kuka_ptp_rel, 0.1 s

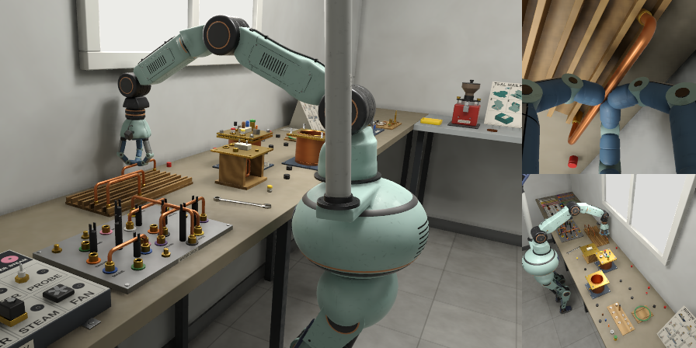R joints -3 53 63 0 57 4, 636 40 906, 0 0 -100, 100 0 0, 2, tips 0 -13 132, 6 5 132, -5 4 132. Torso joints 303. Base. Camera -363 1100 1306, 45 -85 -28, -88 -48 5

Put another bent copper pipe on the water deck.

PTP_REL {A1 -0.29, A2 -2.17, A3 2.30, A4 -0.07, A5 -1.44, A6 -0.18}
GRIP(7.8)
SET_middle({middle_x -0.2, middle_y -0.3, middle_z 1.1})
